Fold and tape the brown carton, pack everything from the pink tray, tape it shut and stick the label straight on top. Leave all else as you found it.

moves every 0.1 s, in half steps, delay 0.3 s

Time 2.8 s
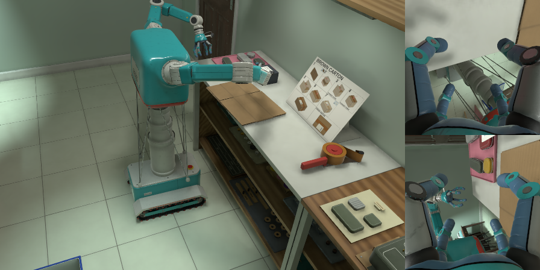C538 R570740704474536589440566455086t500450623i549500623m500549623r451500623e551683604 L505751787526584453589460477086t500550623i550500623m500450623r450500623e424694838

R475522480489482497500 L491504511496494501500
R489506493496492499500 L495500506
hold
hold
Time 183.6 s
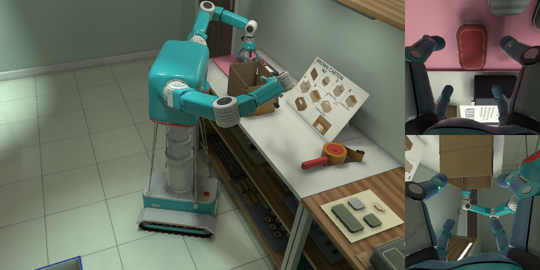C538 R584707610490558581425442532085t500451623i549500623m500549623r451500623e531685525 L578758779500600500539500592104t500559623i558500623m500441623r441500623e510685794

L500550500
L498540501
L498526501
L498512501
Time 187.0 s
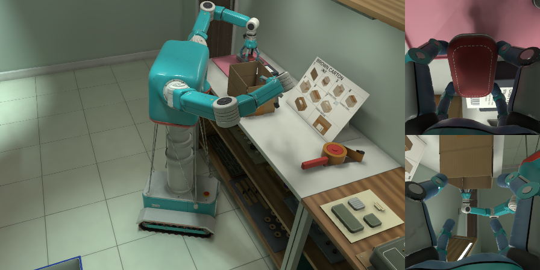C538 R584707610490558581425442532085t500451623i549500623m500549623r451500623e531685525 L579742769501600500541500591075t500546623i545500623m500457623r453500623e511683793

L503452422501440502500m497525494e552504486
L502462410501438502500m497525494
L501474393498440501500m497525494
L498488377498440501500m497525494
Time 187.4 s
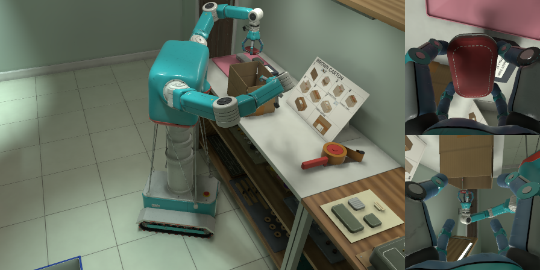C538 R584707610490558581425442532085t500451623i549500623m500549623r451500623e531685525 L580726754500600500507500600075t500546623i545500623m500457623r453500623e521684791

L497496367498440501500m497525494
L497498365500442500500m497525494
L497498365500442500500m497525494e590494425
L495498366498440501500m496525494e584486412
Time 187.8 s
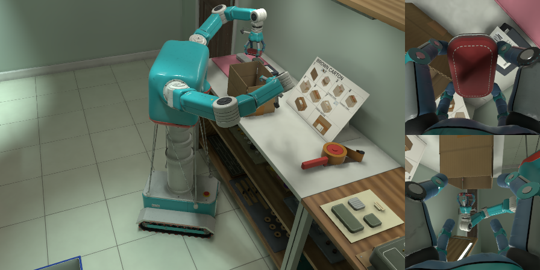C538 R584707610490558581425442532085t500451623i549500623m500549623r451500623e531685525 L580722725500600500458500591075t500546623i545500623m500457623r453500623e539687782

L495498366498442501500m496525494e577488403
L497500365498442499500m496525494e571490395
L502528389499452498500m496525494e554502410
L508576431500472500500m496525494e536532447
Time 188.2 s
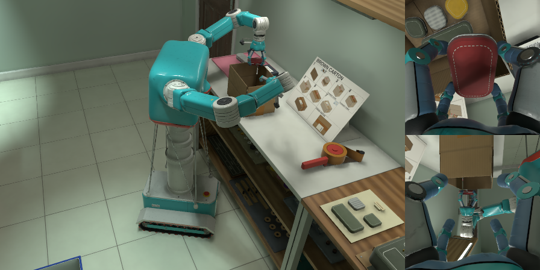C538 R584707610490558581425442532085t500451623i549500623m500549623r451500623e531685525 L580722700500600500427499568075t500546623i545500623m500457623r453500623e558685763

L517614466498486501500m496525494e525560478
L521630485m496525494e518570490
L519612492m496525494e510558497
L513582496m496525494
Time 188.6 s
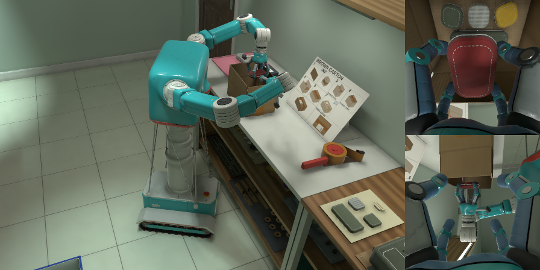C538 R584707610490558581425442532085t500451623i549500623m500549623r451500623e531685525 L581734679500600501411499545075t500546623i545500623m500457623r453500623e568691749

L508558498m496525494
L502546501m495525494
L501536502m495525494
L498528501m495525494
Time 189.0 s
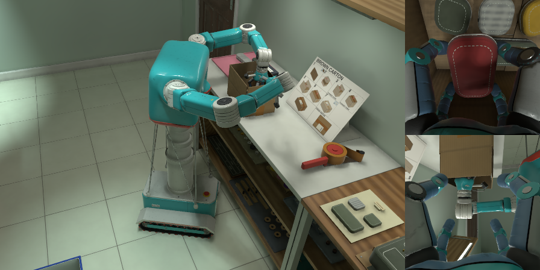C538 R584707610490558581425442532085t500451623i549500623m500549623r451500623e531685525 L585756677499600500410500543075t500546623i545500623m500457623r453500623e570701748

L498518501m495525494
L498506501i477500495m495525493
Lm495525494
Lm495525494
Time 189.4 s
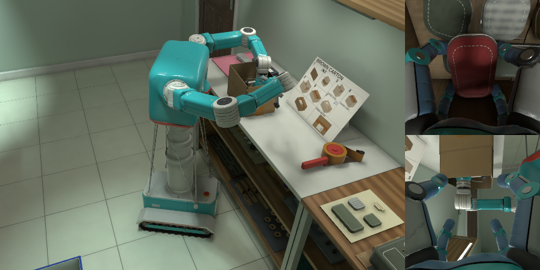C538 R584707610490558581425442532085t500451623i549500623m500549623r451500623e531685525 L585764677500600500410500543075t500546623i545500623m500457623r453500623e570705748

Li478500496m495525494
Lt500493500i488500499m497513499r513500499
Lt500500501i499500500m500501500r500500501
Lt500502500i501500500m500499500r499500500
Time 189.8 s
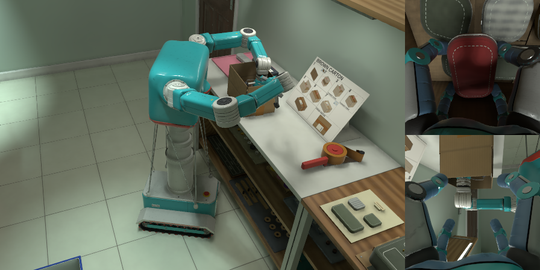C538 R584707610490558581425442532085t500451623i549500623m500549623r451500623e531685525 L585765677500600500410500544075t500546623i545500623m500457623r453500623e570705748

Lt500503500i502500500m500498500r498500500
Lt500503500i503500500m500497500r497500500
Lt500507500i508500500m500490500r493500500
Lm500490500r492500500
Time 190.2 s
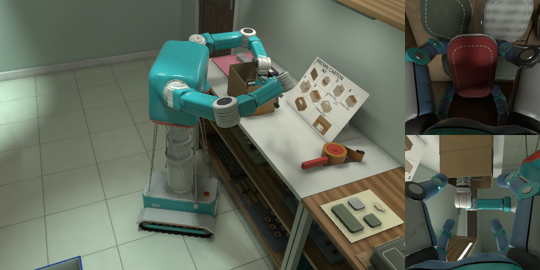C538 R584707610490558581425442532085t500451623i549500623m500549623r451500623e531685525 L585765677500600500410500543080t500548623i547500623m500455623r451500623e570705748

Li505500500m500493500r497500500
hold
hold
L498476501
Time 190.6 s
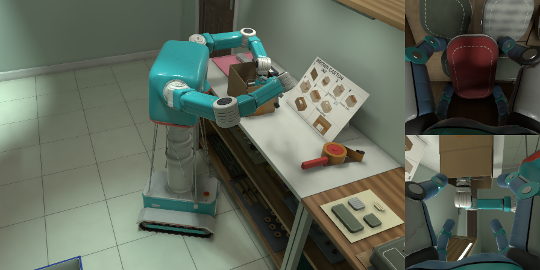C538 R584707610490558581425442532085t500451623i549500623m500549623r451500623e531685525 L585765677500600500410500543095t500555624i554500623m500446623r444500624e570705748

L496440499
L492404500
L486380502
L480368508
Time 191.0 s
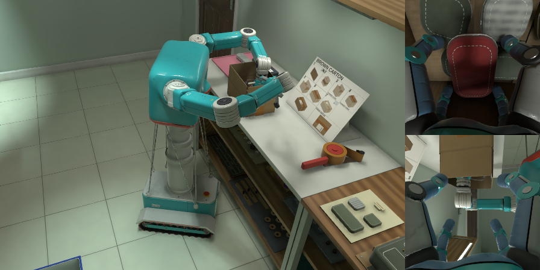C538 R585707610490558581425442532085t500451623i549500623m500549623r451500623e531685525 L585759677500600500410500543096t500555623i554500623m500445623r445500624e570702748

L473366514e483426505
L481388541
L496430585
L509470619500498500500
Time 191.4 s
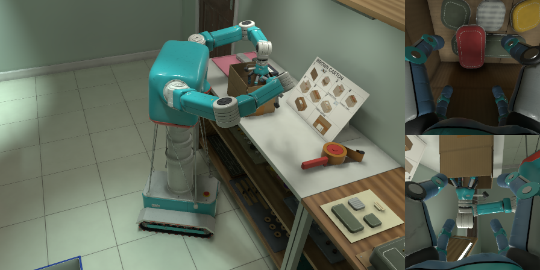C538 R584707610490558581425442532085t500451623i549500623m500549623r451500623e531685525 L582736679500600500410500544096t500555623i554500623m500445623r445500624e567688750

L517494633
L519502632
L519504632
L520504634502498499500
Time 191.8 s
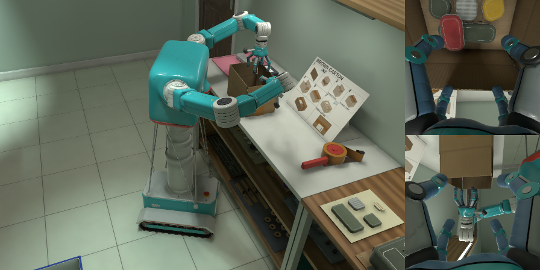C538 R584707610490558581425442532085t500451623i549500623m500549623r451500623e531685525 L583723702500600499410500543096t500555623i554500623m500445623r445500624e555685768

L520502636e424494554
L520498634
L517496633500498500500
L518502635
